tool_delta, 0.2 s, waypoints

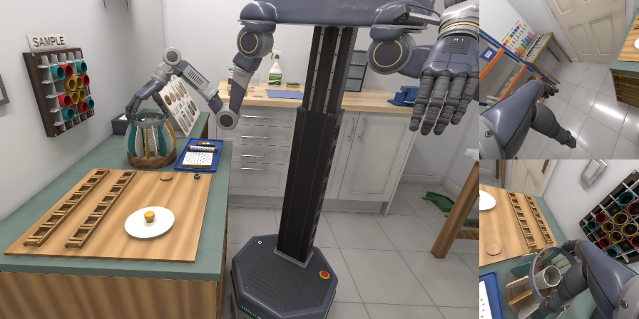R -322 312 943, 2 100 -5, -78 -2 -62, 96, tips 18 -20 119, 22 113 120, 4 114 121, -13 111 119, -28 105 102. L 336 126 462, 0 100 0, 55 0 83, 96, tips 15 12 123, 21 -106 124, 4 -106 125, -13 -107 122, -28 -104 102. Base. Camera 485, 2 44 90, 100 -5 0

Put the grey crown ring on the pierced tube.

R499500501500500500500t499528506i499479506m500488502r501496501l500500500 L500500500 B500500500
